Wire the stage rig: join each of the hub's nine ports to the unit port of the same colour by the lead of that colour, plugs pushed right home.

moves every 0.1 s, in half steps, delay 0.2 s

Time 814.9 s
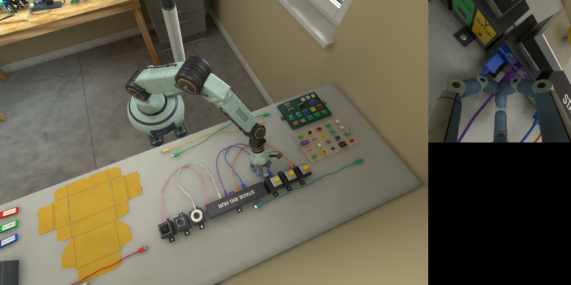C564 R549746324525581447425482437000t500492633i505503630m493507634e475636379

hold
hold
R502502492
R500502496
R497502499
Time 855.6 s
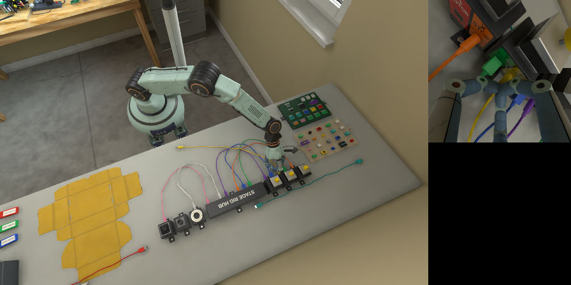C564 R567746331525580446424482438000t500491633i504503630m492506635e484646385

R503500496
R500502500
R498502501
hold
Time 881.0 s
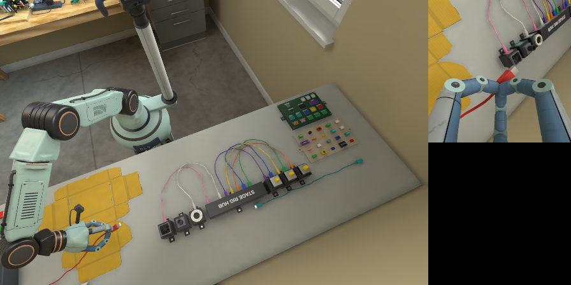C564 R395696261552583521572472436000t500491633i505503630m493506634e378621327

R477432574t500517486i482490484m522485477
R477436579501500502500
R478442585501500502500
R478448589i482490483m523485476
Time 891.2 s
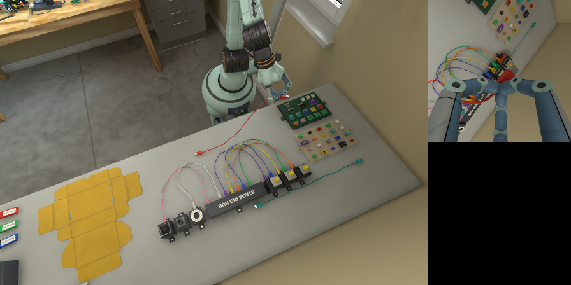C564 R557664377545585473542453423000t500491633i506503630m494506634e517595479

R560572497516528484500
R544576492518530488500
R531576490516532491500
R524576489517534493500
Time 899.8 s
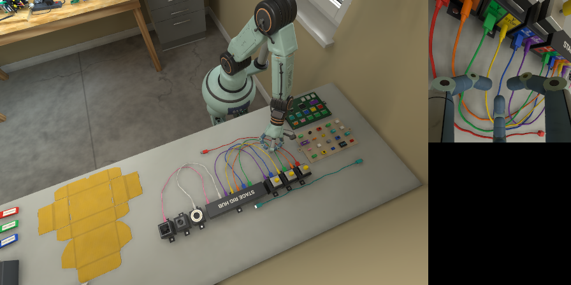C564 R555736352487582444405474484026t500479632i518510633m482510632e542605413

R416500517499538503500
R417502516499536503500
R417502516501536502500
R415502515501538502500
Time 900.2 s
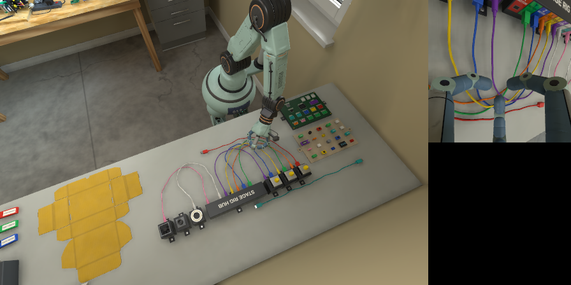C564 R536736356471582450404473510026t500479632i518510633m482510632e537603414

R416504514499538503500
R416506514499538503500
R416508514501536502500
R416510514501536502500
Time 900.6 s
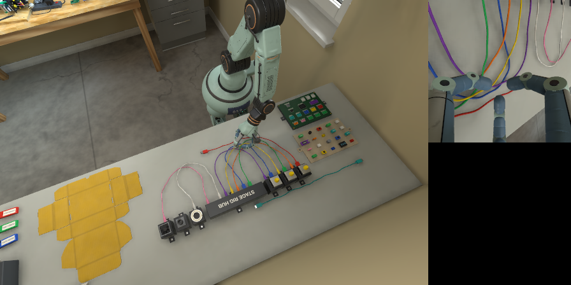C564 R517736359458582460411472537026t500479632i518510633m482510632e533603412

R417512511499536503500
R422514508499534503500
R432518505501530502500
R445520503501526502500
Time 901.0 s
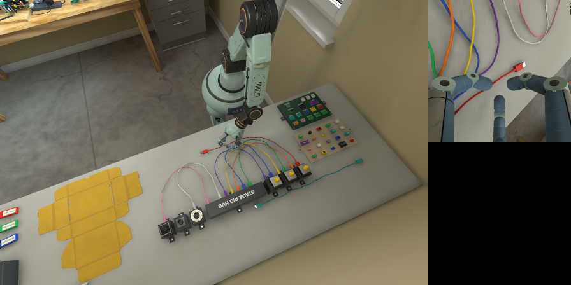C564 R498738362448581473425472559026t500479632i518510633m482510632e528605407

R469514501501516502500
hold
hold
hold
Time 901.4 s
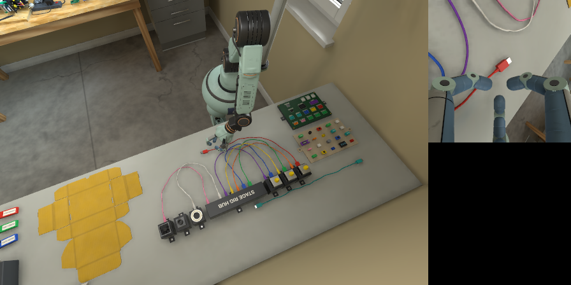C564 R486742364444581484437471572026t500479632i518510633m482510632e523609401

hold
hold
R486518492
R472534486498502501500
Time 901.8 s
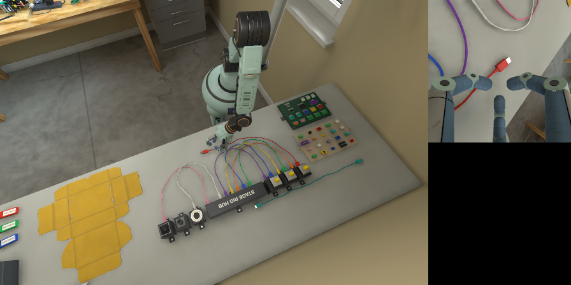C564 R486742364444581484437471572026t500479632i518510633m482510632e523609400

R472540486
R478538489
R485532494
R489526497
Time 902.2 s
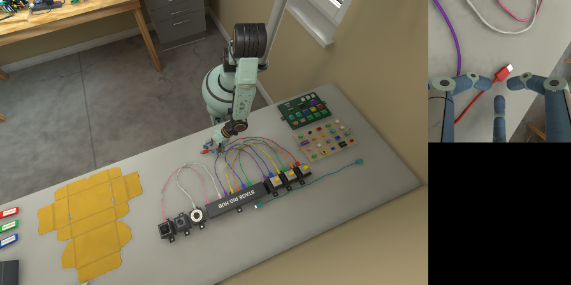C564 R481749361443581484438471573026t500479632i518510633m482510632e521613394

R495516498
R498506501500502500500
Rt500499501
R500504500500500500500
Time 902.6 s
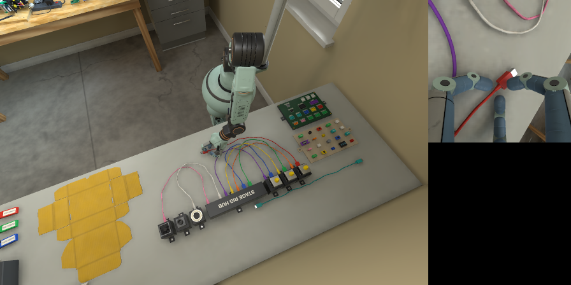C564 R479753360443581484438471573025t500480632i518510633m482511632e520618389

hold
Rt500499502m500499501
Rt500504501i496498500m503497501
R498506501
R496508502t500505500i496498500m504497500
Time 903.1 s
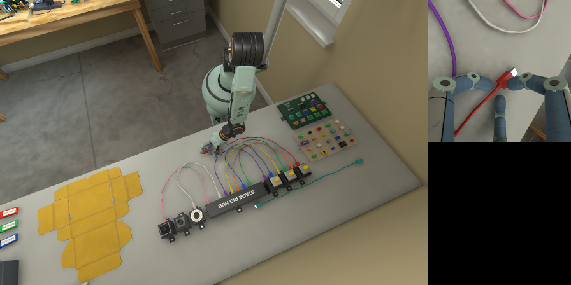C564 R480753360444581484439472574025t500480632i518510633m483511632e519618389

R496508502t500504500i496497500m504497500
Rt500504500i496497500m504497500
R497508499t500504500i496497500m504496500
R497508499t500504500i495498500m504496500
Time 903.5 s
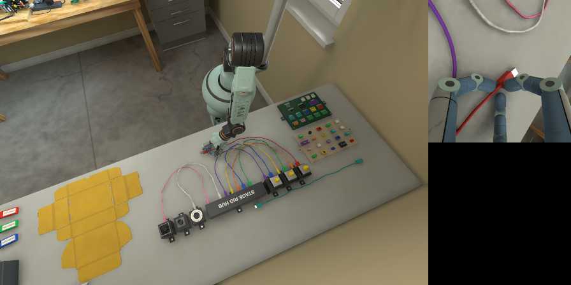C564 R480754360444581484438472574014t500485632i513508633m487509633e519618389

R498508501t500504500i499500500m504496500
Rt500504500m504497500
Rt500502498i496498498m503497497
Rt500503498i493496497m505496496
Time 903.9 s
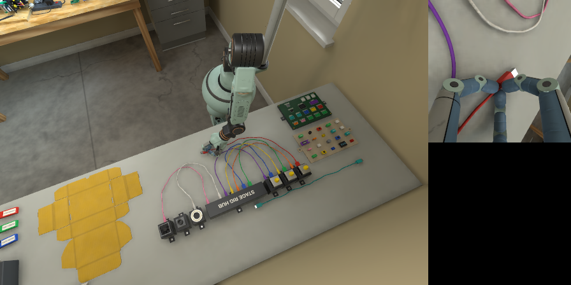C564 R479754360443581484439471574006t500490633i511506632m492506633e519618388

R497506499t500504497i492496496m505495495
R498498501m506495495
R498486501t500505496i492496496m507495494
R499468498t500506497m508494494
R500460500t500506496i495497497m508493493
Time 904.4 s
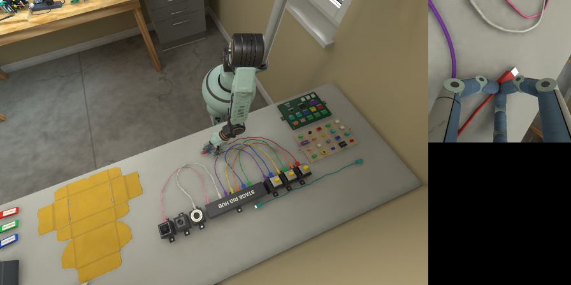C564 R479754361443581484438471573002t500491632i507504630m493506633e519618389

R501474502t500507496i494497497m509493493
Rt500507495i494496496m510492492
Rt500508495i493496496m511492491
Rt500509494i492496495m512491490
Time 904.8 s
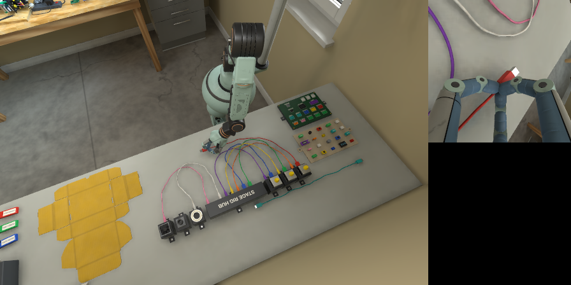C564 R479747361443581484438471573001t500491633i506503630m493506633e520613394

Ri491495494m512491489
R502496499t500510493i491495493m513490488
R507478496t500511492i490495492m514490487
R516462491500496500500
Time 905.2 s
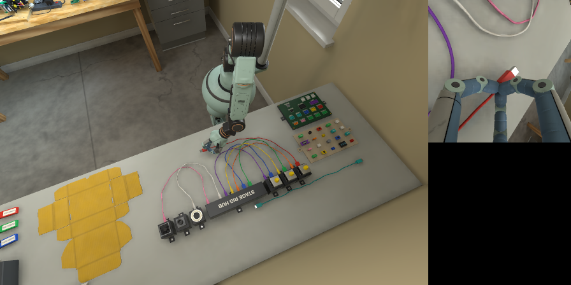C564 R479747360443581484439471573001t500491633i506503630m493506634e520613394

R528460485500484500500t500512491i489494491m515489486
R538468482500472500500
R542476477500464500500t500513491i488493490m517488485
R544482476499462498500
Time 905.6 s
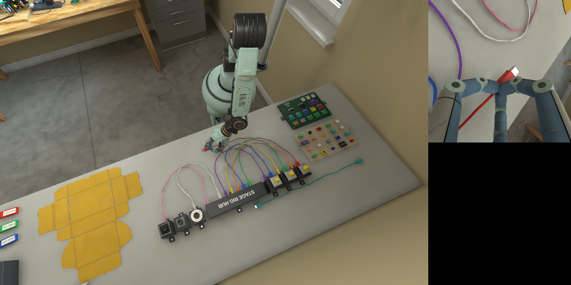C564 R484740358445581480433471568000t500491633i506503630m493506634e522607402

R547486474499462498500
R547490474499462498500t500513490i487493489m517488484
R547494474499462498500
R545496473501464497500
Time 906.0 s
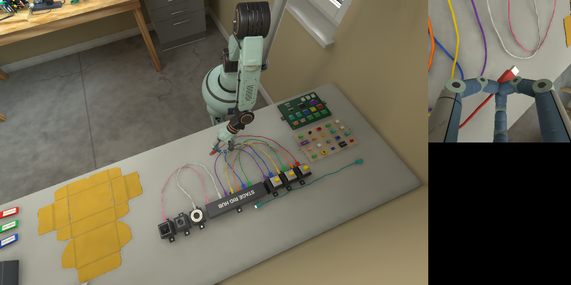C564 R493736353452581466418472550000t500491633i506503630m493506634e524605406

R546496472501462497500
R548498471499462498500t500514489i486492488m518487482
R546502472499462498500
R545504471499462498500t500513490i487493489m517488483
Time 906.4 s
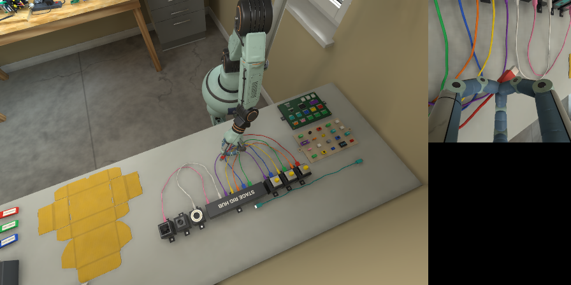C564 R503735347464581454407473524000t500491633i506503630m493506634e525604408

R545504471501462497500t500515488i485491487m519486481
R545506471501462497500t500516486i483490484m521485478
R545508471500462496500t500518485i481489482m522485476
R545510471500462496500
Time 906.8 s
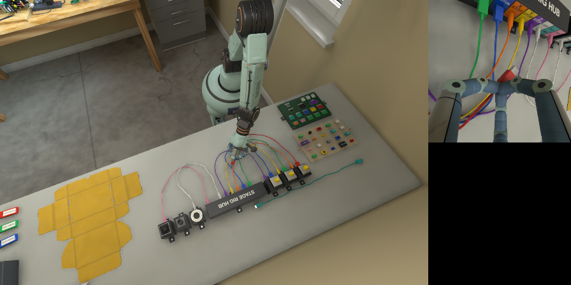C564 R514736340479582446404473497000t500491633i506503630m493506634e526604407

R544512469499462498500
R544514467499462498500
R542518468501462497500
R537522468501462497500
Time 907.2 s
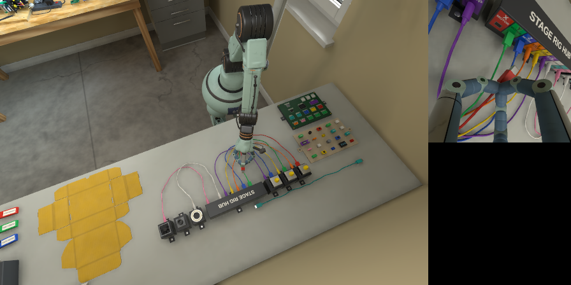C564 R524738333496582443408475470000t500492633i506503630m493506634e526607403

R533526468501462497500
R526528472501466497500
R512518484
R503506496500494500500t500516487i483490485m521485479
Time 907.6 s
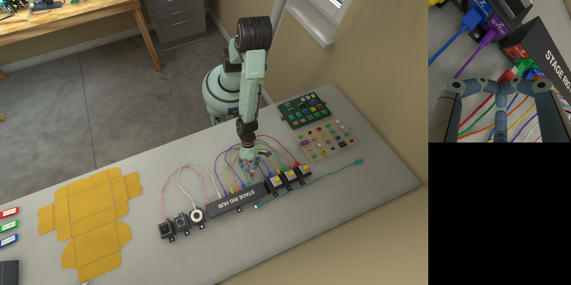C564 R533743326513582444419476446000t500492633i506503631m494507634e525612396

Rt500513490i486492489m517487483
hold
hold
hold
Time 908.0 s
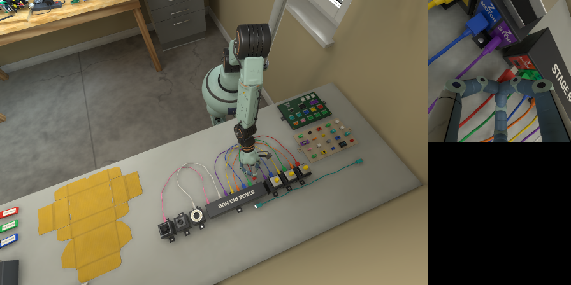C564 R534745324517582446424476439000t500491633i506503631m494506634e524614393

hold
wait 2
R502506495497496499500
R503510489496494500500
R503510489
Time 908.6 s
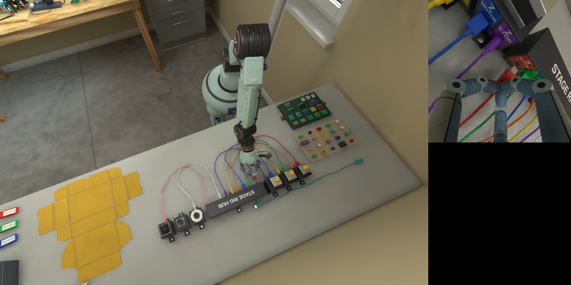C564 R534745324518582446424476439000t500491634i506503631m494506634e524614393

R503504494
R503500494
R504498491
R503500489
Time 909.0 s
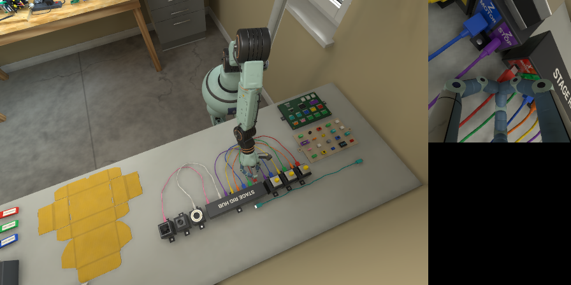C564 R535747322519581445426475438000t500491634i506503631m494506634e524616391

R503500489t500515489i485492487m518487482
R504500491t500516487i483491485m520486479
Rt500518485i482490482m522485476
Ri481489481m523484475
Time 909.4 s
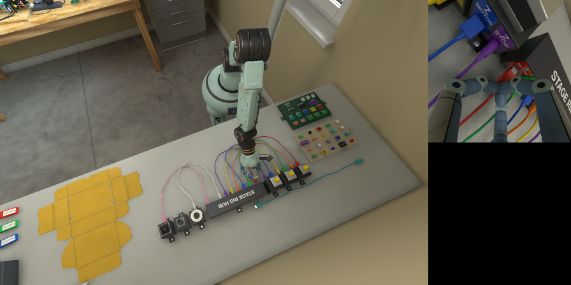C564 R535747321519581445426475438000t500491634i506503631m494506634e524616391

hold
hold
R503500489
R506500485
R507502485
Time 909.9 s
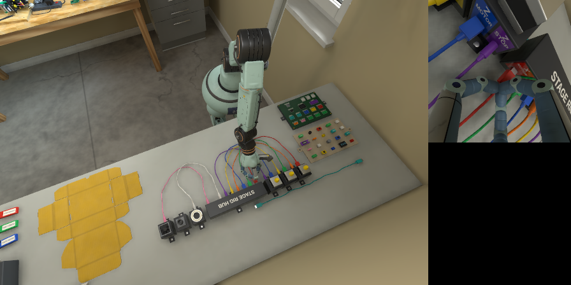C564 R535747321519581445426475438000t500491633i506503631m494506634e524616391

R508500482
R508500477
R509500475
R508500477497500499500
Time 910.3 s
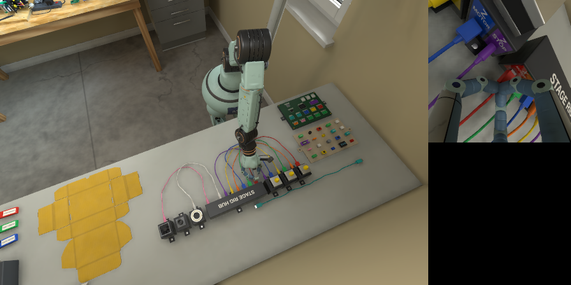C564 R536747320519582445426475438000t500491633i505503631m493506635e525617390

hold
hold
R504500491
R503500496
R500502500
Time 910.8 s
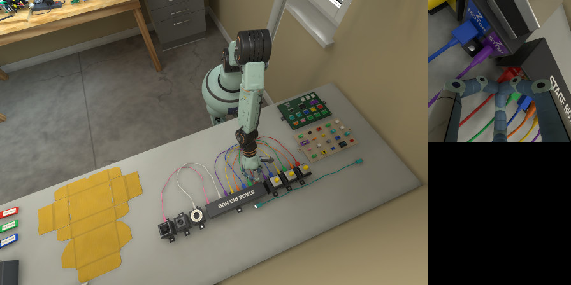C564 R536746319518581445426475438000t500491633i505503631m493506635e525617390

R499502503
hold
hold
Rt500515488i485491486m520486480
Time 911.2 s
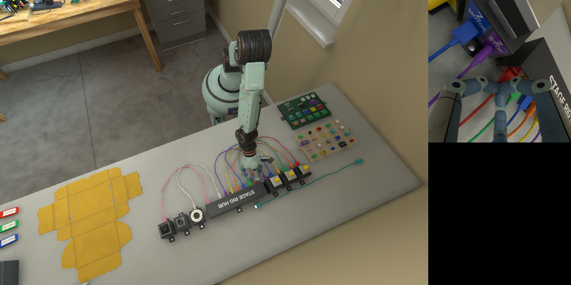C564 R536746319519581444426475438000t500491634i505503631m493506635e525617390

Rt500514489i486492488m518487482
hold
Rt500514490i487493489m517488483
Rt500509493i492496493m512491488
Rt500500497i501501499m501497495
Rt500494499i507504501m494501497
Rt500494499i507505502m493501498
Rm493501499
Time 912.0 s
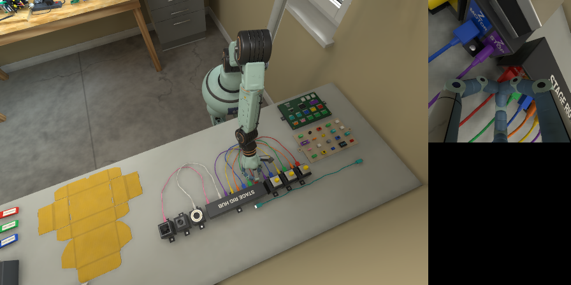C564 R536747319519581444426475438000t500491633i506503631m493506634e525617390

Rm494502501
R499500498
hold
Rm497501501
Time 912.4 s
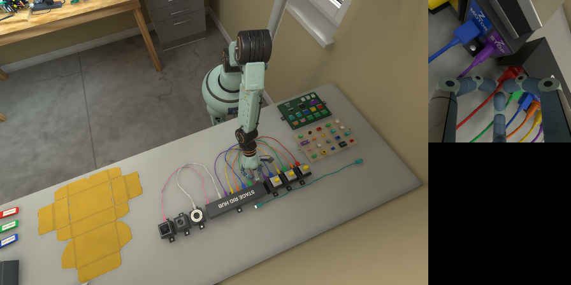C564 R536747319519581444426475438013t500485632i512507632m488507631e525617390

Rm497501502
hold
Rm498501502
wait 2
R503470505498496508500t500494500i505503500m494504501
R510440510494490515500m493505501
R531422515493484517500i504502500
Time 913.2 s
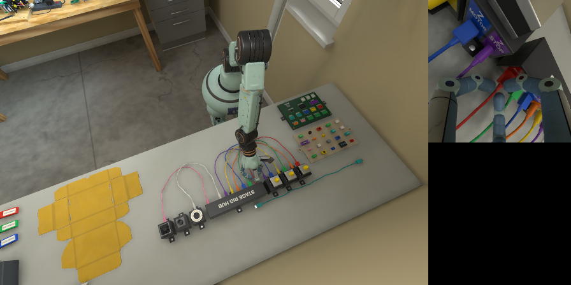C564 R536747319519581444426475438014t500485632i513508633m486507633e525617390

R550422516494478519500m500501499
R566428516496474518500m502499499
R579438516498472517500
R587450514499470514500
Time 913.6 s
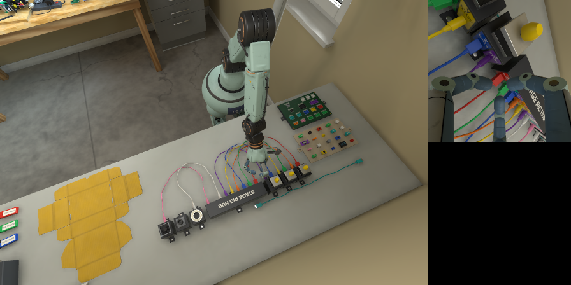C564 R542731322515581443437463432027t500479632i517510633m480512633e527607403

R596462513501468513500
R599472514502468512500
R601476513503466510500
R603484514507466508500
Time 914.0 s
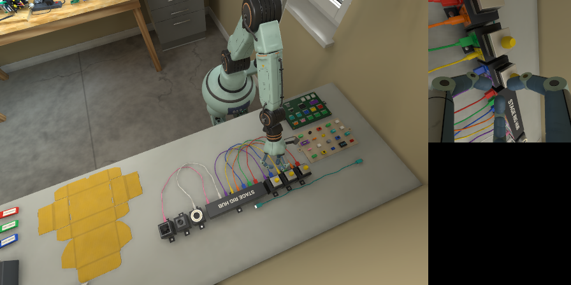C564 R561720325518582446459456420026t500479632i518510633m482511633e532602413

R608488514508466507500
R607492512509466504500
R606496510509466504500
R603500510508466502500
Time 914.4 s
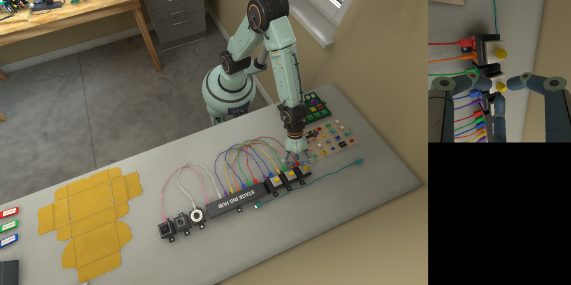C564 R583716328524586455483458411025t500479632i518510633m482511633e537603413

R603504510509464500500
R603510510511464499500
R601514509510464497500
R598518508509464495500
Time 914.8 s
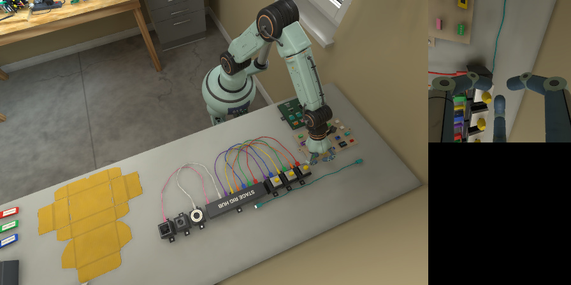C564 R607715331533589468508464407025t500479632i518510633m482511633e545609408

R597522506511464494500
R592530506510466492500
R590536506508466489500
R585542506508466489500
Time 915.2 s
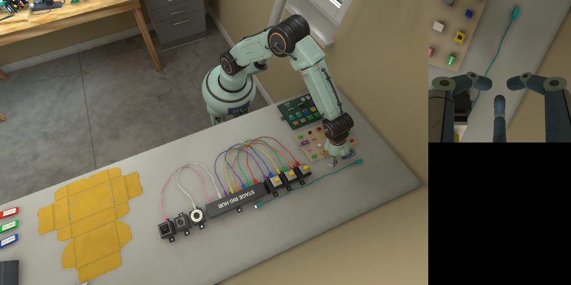C564 R629719334541590485533470410025t500479632i518510633m482511633e556619401

R581548506508466486500
R571556504508470486500
R558562502508472486500
R540564503507476487500
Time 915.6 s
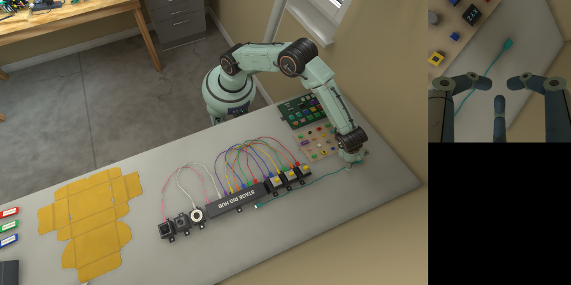C564 R648728336549587503553472420025t500479632i518510633m482511633e566634392

R523556501505482488500
R511532499502490492500
R503512501
hold
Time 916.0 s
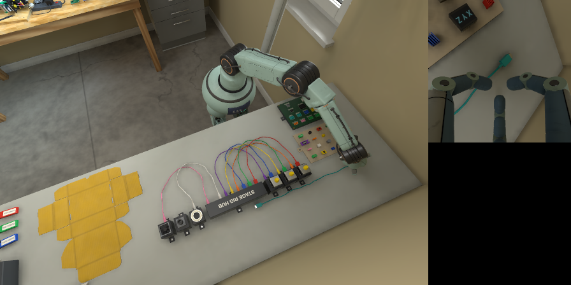C564 R658740337555582517564471429025t500479632i518510633m482511633e572651386

hold
R522514506503498501500
R542530514503494501500
R545540516500492500500
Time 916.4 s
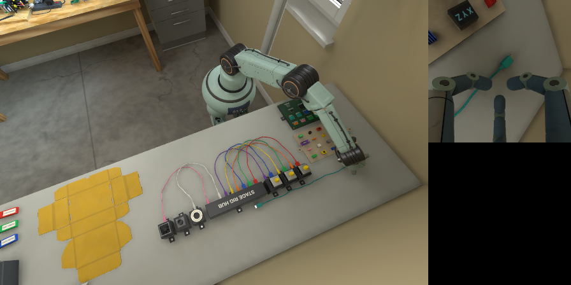C564 R659742337556581518565470430025t500479632i518510633m482511633e572653385

R536538512500494500500
R524534510500496500500
R515528506
R508516502
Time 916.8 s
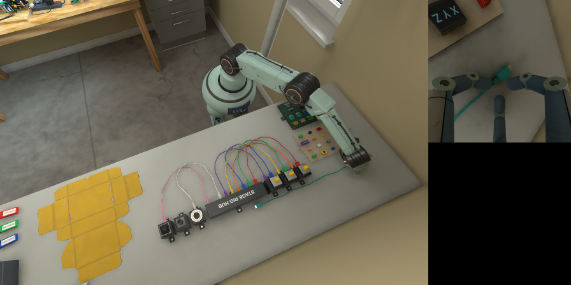C564 R667749340555581521569472433025t500479632i518510633m482511633e578665385

hold
Rt500500501
hold
Rt500505501i496497500m504497500
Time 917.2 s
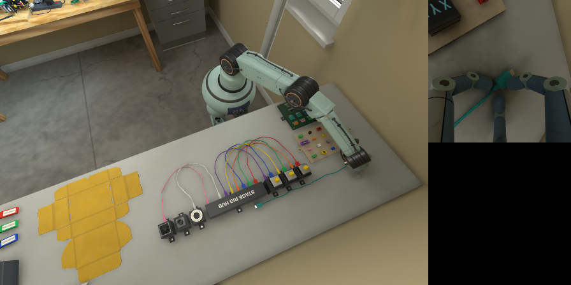C564 R669752341554581522569472434025t500479632i518510633m483511632e579669385

R501506502
R498508501t500505500i495497500m504497500
Rt500504500i495498500m504497500
R500508500t500504500i495498500m504497500
R502508499t500504500i495497500m504497500
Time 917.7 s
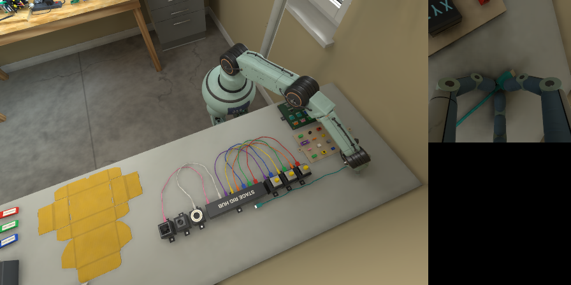C564 R669753341554581522569472434015t500485633i513507633m487508632e579668385

Rt500504500i499500500m504497500
R500508500t500504500m504497500
Rt500499500m504497500
Rt500503497i494497496m505497496
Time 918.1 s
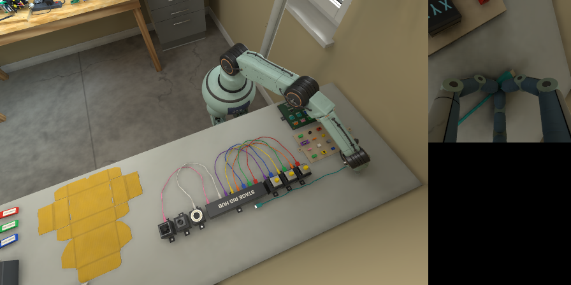C564 R669753341555581522569471434007t500489633i511506633m491505633e579668385

Rt500504497i493496497
Rm504497496
Ri495497498
R500502500t500504498i497498499m505495496
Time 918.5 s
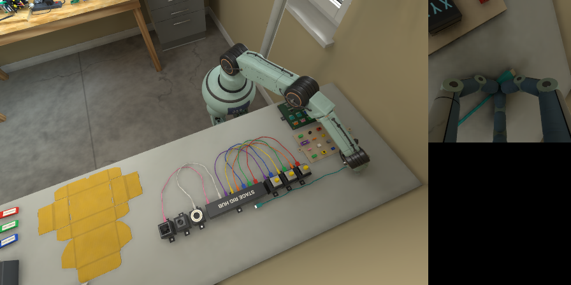C564 R669753341555581522569471433003t500490632i508504630m493506633e579668385

R498486496t500505497i497498498m506495495
R494466494500502500500i496498498m507494494
R489446492499504498500t500506496i495498497
R485436490500504500500t500507496m509493493
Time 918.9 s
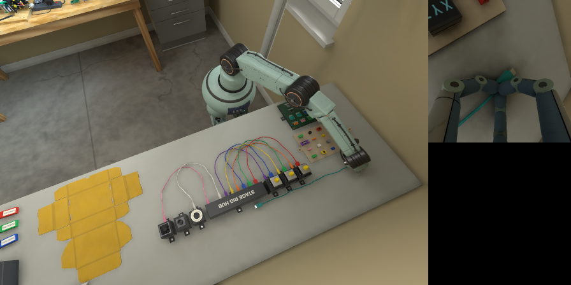C564 R668751341554581521569471433001t500490632i506503630m493506633e579668385

R483424486502504499500i494497496m509493492
R481416483502506499500t500508495m510492492
R476410481503510496500i493496495m511492491
R473406480502510492500t500509494i492496494m512491490
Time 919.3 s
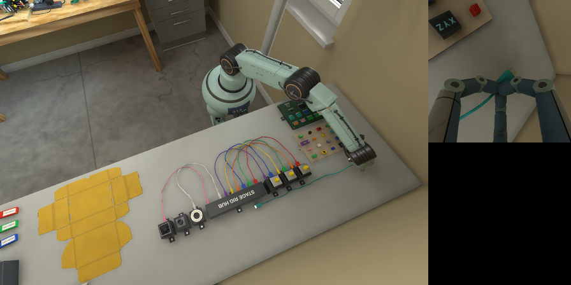C564 R665736338556580520566471431001t500491632i506503630m493506633e576657386

R468404479502512492500
R464404476502514492500t500510493i491495493m513490488
R460408476503516489500
R456408474503516489500t500511492i489494492m514489487
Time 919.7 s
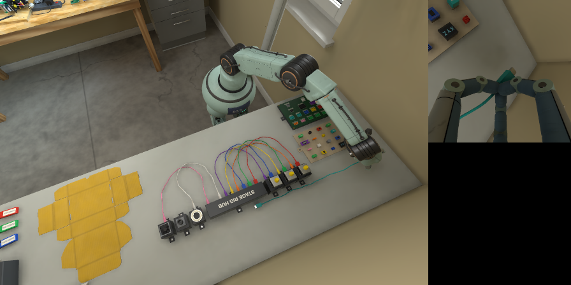C564 R659715333562577516558469425001t500491633i506503630m493506633e569643388

R452410474501516490500
R450414475501518490500t500512491i488494490m516489485
R445414475500518488500
R443416474500518488500
